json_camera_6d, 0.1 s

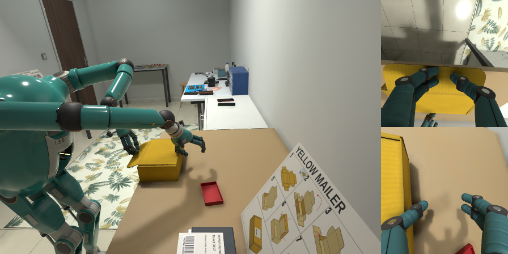R 14 106 967, 46 57 69, 89 -33 -32, 64, tips 0 -41 146, 12 40 147, -12 40 147. L -254 104 1022, 41 85 34, 6 -40 92, 21, tips 0 19 145, 12 -18 146, -12 -18 146. Base. Camera 1357, -7 -92 -39
{"right": {"position": [0.014, 0.106, 0.967], "rotation": [-0.048, -0.754, 0.655, 0.889, -0.331, -0.316], "gripper": 0.064, "thumb": [0.000, -0.041, 0.146], "index": [0.012, 0.040, 0.147], "middle": [-0.012, 0.040, 0.147]}, "left": {"position": [-0.254, 0.104, 1.022], "rotation": [-0.911, 0.353, 0.215, 0.063, -0.396, 0.916], "gripper": 0.021, "thumb": [0.000, 0.019, 0.145], "index": [0.012, -0.018, 0.146], "middle": [-0.012, -0.018, 0.146]}, "base": [0.000, 0.000, 0.000]}

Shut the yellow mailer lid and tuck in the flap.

{"right": {"position": [0.014, 0.107, 0.968], "rotation": [-0.050, -0.754, 0.655, 0.888, -0.334, -0.316], "gripper": 0.066, "thumb": [0.000, -0.043, 0.145], "index": [0.012, 0.041, 0.146], "middle": [-0.012, 0.041, 0.146]}, "left": {"position": [-0.250, 0.117, 1.028], "rotation": [-0.923, 0.326, 0.205, 0.063, -0.397, 0.916], "gripper": 0.022, "thumb": [0.000, 0.020, 0.146], "index": [0.012, -0.020, 0.147], "middle": [-0.012, -0.019, 0.146]}, "base": [0.000, 0.000, 0.000]}
